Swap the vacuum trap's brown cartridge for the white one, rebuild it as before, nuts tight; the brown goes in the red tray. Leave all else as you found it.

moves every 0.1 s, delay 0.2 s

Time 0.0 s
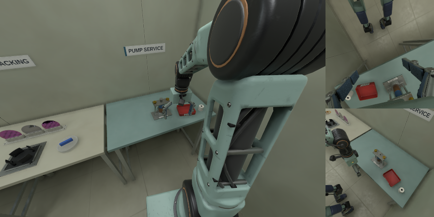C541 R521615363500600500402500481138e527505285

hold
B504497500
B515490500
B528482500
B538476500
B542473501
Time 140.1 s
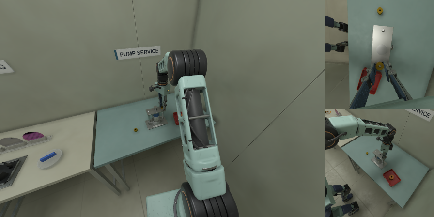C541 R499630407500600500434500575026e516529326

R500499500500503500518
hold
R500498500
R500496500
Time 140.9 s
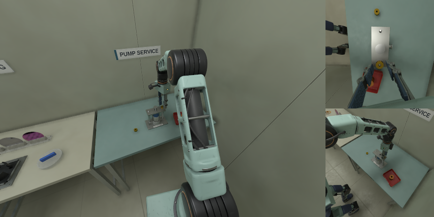C541 R498627407500600501437500578044e515528325

R483479491499483500500
R472485486500476500500
R462493480500469500500
R455501476500463500500
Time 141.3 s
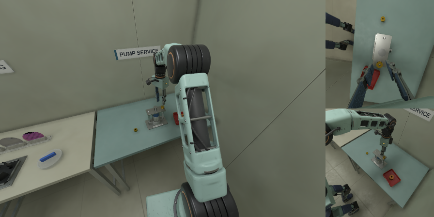C541 R493617404500600500424500565044e515525322

R454508476500460499500
R454514477500458500500
R457519478499458500500
R460524479499458500500
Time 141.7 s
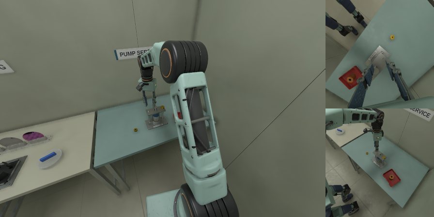C541 R474618394500600501401500513044e511523318

R462530480499458500500
R465535482500458501500
R470541484500459501500
R476544488500461501500
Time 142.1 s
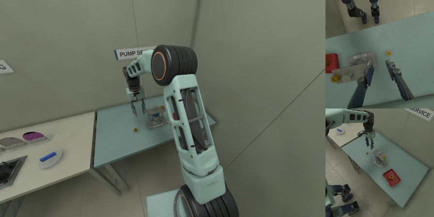C541 R457629385501600500412501452044e506525319

R483546491500465500500
R489544495500470500500
R495536497500480501500e499518516
R499524499500491501500
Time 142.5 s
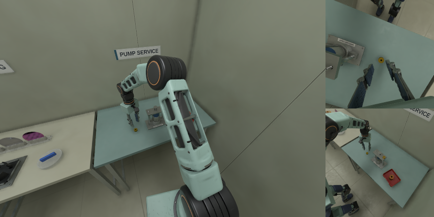C541 R448649380501600500452501412044e502533325

R501512500500497501500
hold
R500499500500500500500
R500499500
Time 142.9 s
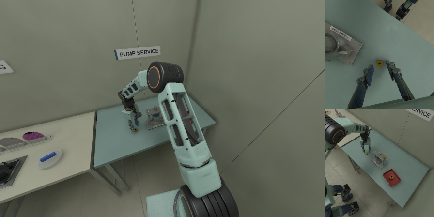C541 R447658379500600500465500407044e502539330

hold
hold
R499508502500501500500
R499517503
R499520502
